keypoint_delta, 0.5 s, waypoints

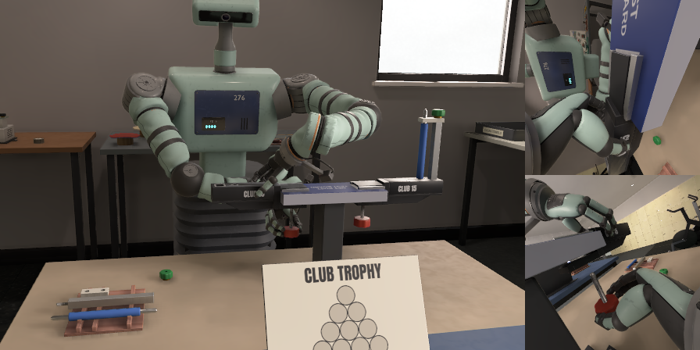R 70 386 1135, 37 34 -87, -90 -10 -42, 32, tips 13 15 104, 17 60 105, 3 59 105. L -8 278 1085, -65 75 -12, 18 0 -98, 34, tips 12 -13 105, 17 -59 105, 3 -60 105. Base. Camera 498, 0 22 98, 100 -2 0

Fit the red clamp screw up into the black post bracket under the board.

R506495467487500495513503507t501521495i500486496m500494498 L501497501499502514504502486t503466489i501522493m501512496 B500500500
